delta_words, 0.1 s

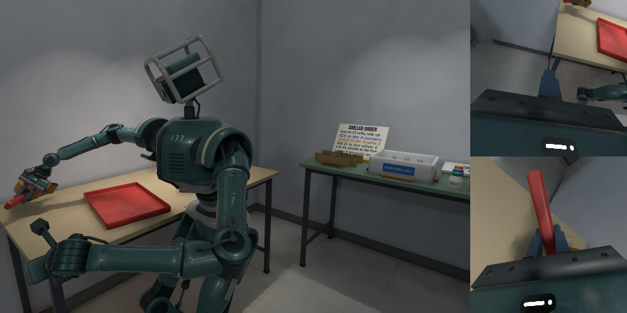R -942 471 1148, -54 76 -37, -80 -60 -7, 22. L -448 406 584, -68 47 57, 64 0 77, 0. Base. Camera 552, 0 24 97, 100 0 0

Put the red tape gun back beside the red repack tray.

R right 10 down 7 away 65 tipaway 2 cw 7 tipright 7 close 22 L right 0 tipaway 0 open 1
